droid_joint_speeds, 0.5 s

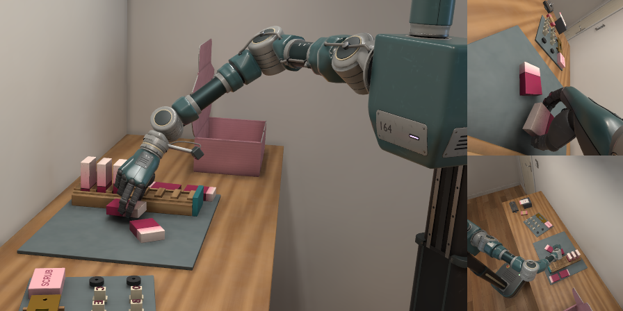R joints 39 89 -75 84 145 -27 -105, 443 -513 44, 26 -22 -94, 64 77 0, 52, tips 15 6 125, 23 73 125, 7 73 125, -10 40 59, -21 40 54. Torso joints 775. Base. Camera 877 854 592, -44 -85 -28, -89 45 5

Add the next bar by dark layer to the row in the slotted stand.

[0.01, 0.02, 0.01, 0.02, -0.06, -0.01, 0.02, 0.62, 0.000, 0.000, 0.000, 0.000, 0.000, 0.000, 0.000, 0.000, 0.000, 0.000, 0.003, -0.005, -0.001, 0.001, -0.002, 0.000, 0.000, 0.000, 0.000]
